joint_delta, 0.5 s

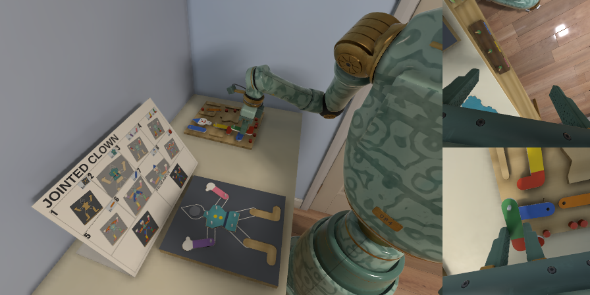R joints -27 15 52 134 89 -139 -102, 171 -495 81, 9 -12 -99, -77 -64 0, 22. L joints 107 33 -111 115 -114 86 -124, 412 120 178, 0 0 -100, 0 100 0, 110. Torso joints 336. Base. Camera 596 7 603, -39 -61 -69, -85 53 1

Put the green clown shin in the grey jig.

R553693229510532507818498 B500500500
